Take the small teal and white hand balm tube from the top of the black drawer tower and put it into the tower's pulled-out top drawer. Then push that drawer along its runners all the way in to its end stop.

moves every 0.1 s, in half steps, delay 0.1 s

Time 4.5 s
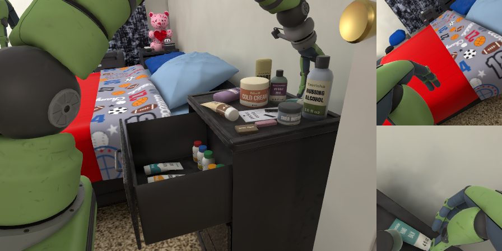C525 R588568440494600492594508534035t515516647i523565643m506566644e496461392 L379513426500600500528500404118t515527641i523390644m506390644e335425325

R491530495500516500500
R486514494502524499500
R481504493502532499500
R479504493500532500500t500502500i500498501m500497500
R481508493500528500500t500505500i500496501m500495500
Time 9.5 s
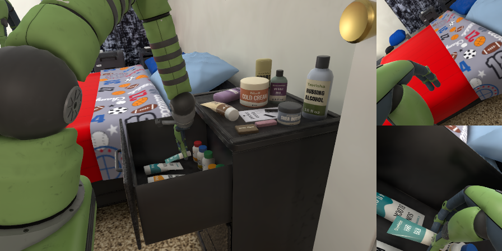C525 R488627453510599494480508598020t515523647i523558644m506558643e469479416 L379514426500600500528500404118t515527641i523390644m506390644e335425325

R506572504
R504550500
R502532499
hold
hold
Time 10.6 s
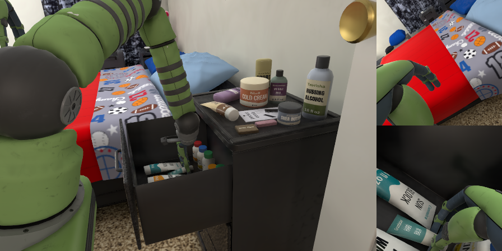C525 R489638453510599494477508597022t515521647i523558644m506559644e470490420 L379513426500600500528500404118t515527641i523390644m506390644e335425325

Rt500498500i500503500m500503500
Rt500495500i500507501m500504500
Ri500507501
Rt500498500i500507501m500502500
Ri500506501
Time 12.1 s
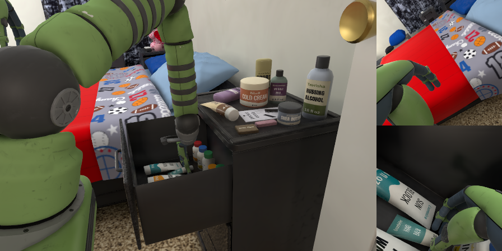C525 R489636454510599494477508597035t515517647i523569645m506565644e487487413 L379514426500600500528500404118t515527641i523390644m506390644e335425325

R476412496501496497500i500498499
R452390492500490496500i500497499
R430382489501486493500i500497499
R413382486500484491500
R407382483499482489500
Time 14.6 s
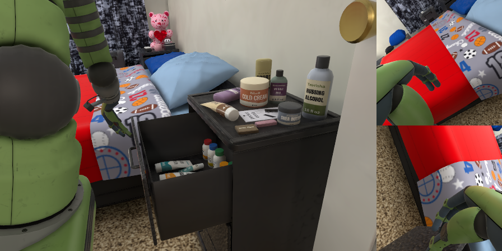C525 R443594449541591512432521570032t518518647i523565644m506565644e439447395 L379513426500600500528500404118t515527641i523390644m506390644e335425325

R646498541t495498499
R644498542t495497499
R646498541t494497499
R644496542
R636496539
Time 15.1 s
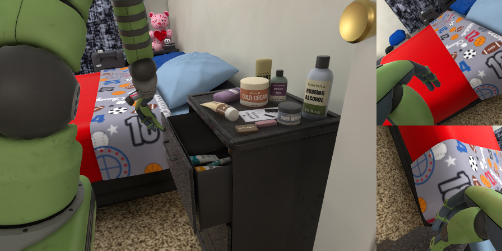C525 R471594457540591511432522570032t516517647i523565644m506565644e466450396 L379513426500600500528500404118t515527641i523390644m506390644e335425325

R623496534t495497499
R595496527t495497499
R569494518
R544494512t495497499
R528494507
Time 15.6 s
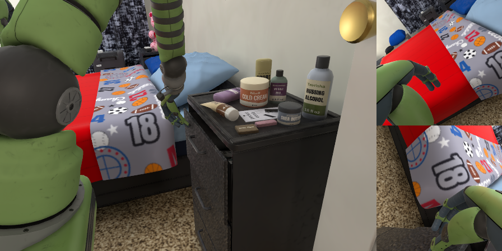C525 R489594462540591511432521570033t514517646i523565644m506565644e485454393 L379513426500600500528500404118t515527641i523390644m506390644e335425325

R520494506
R518496505
R520496506t496496499
R520498506
R520498504t493495499
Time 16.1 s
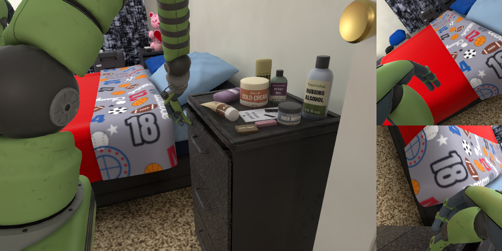C525 R491593463540591511432521571031t518519647i523565644m506565644e488455392 L379513426500600500528500404118t515527641i523390644m506390644e335425325

Rt491494499
Rt489494499
L499498498
Rt487492498
hold
R512500501t486486497i500504500m500505500
R504498498t485479496i500510500m500510500
R488492493t484473494i500513500m500513499
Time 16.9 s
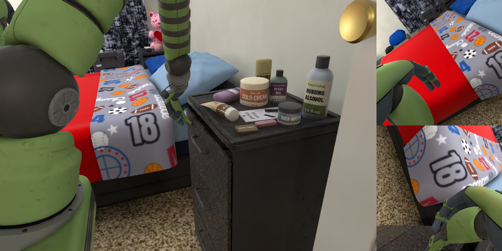C525 R491593463540591511433521571037t518517647i523570644m506570644e488455392 L379513426500600500528500404118t515527641i523390644m506390644e335425325

R466482485t484472493i500509500
R445472478t486472492m500504500
R430468474t489479493
R426470476t496489496
R439476480t509507502 L499500498
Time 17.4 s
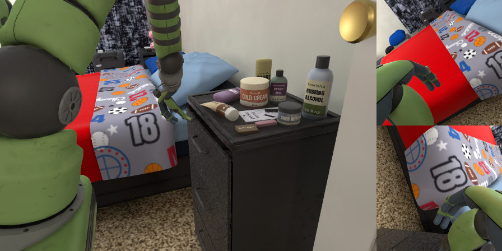C525 R482590460540591512432521571074t502489641i523578644m506579644e476449392 L379513426500600500528500404118t515527641i523390644m506390644e335425325

R460482486t512513504
Rt510512503
R491494495t504506501
hold
L498498496
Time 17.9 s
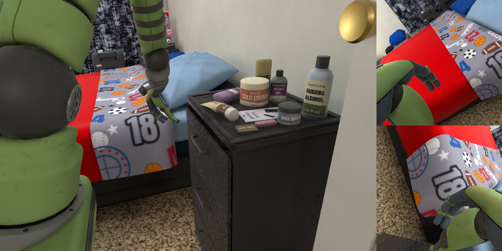C525 R476587458541591512432521570060t515503645i523578644m506578644e471446391 L379514426500600500528500404118t515527641i523390644m506390644e336425325

hold
R499498498t500499500
hold
hold
hold
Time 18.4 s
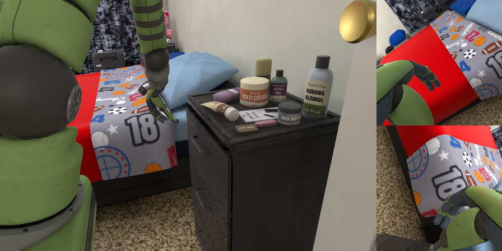C525 R475587458541591512432521570060t515503645i523578644m506578644e471446391 L379514426500600500528500404118t515527641i523390644m506390644e335425325

hold
hold
hold
hold
hold
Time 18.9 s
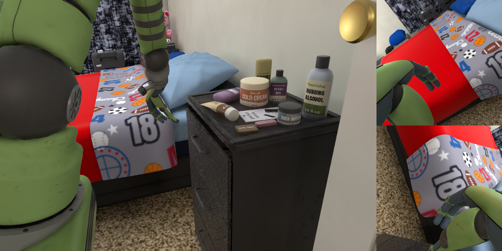C525 R475587458541591512432521570061t515503645i523578644m506578644e471446391 L379514426500600500528500404118t515527641i523390644m506390644e335425325

done
